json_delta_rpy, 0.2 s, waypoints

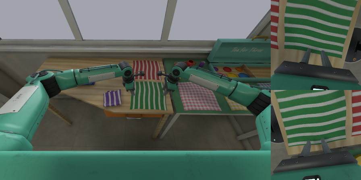R 591 -204 784, 1 20 -98, 100 -3 0, 38. L 594 13 783, -1 -21 -98, -100 3 0, 37. Base. Head 0 52. Camera 131 -1 1395, 61 0 -79, 0 -100 0

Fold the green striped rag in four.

{"right": {"position": {"x": -0.7, "y": -1.1, "z": -5.7}}, "left": {"position": {"x": 0.9, "y": 0.0, "z": -5.5}}}
